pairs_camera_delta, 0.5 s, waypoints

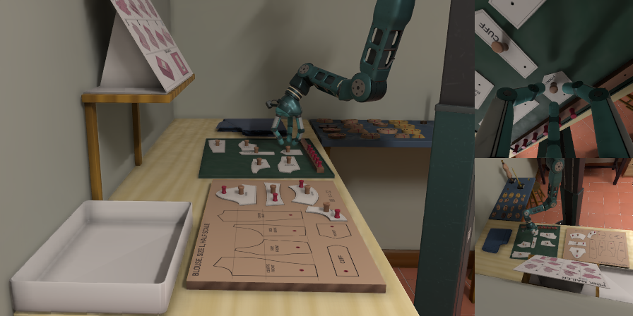R 182 -63 1741, 0 96 27, 95 -8 29, 33, tips 0 -25 152, 22 13 152, -22 12 152. Base. Camera 455, 0 -96 -27

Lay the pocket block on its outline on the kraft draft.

position x=+0 y=+24 z=+6 rotation rx=+0.0 ry=+0.0 rz=+0.0 grip=-16 thumb thumb_x=+0 thumb_y=+9 thumb_z=+0 index index_x=-6 index_y=-3 index_z=+0 middle middle_x=+7 middle_y=-3 middle_z=+0 | base forward=+0 left=+0 turn_left=+0.0
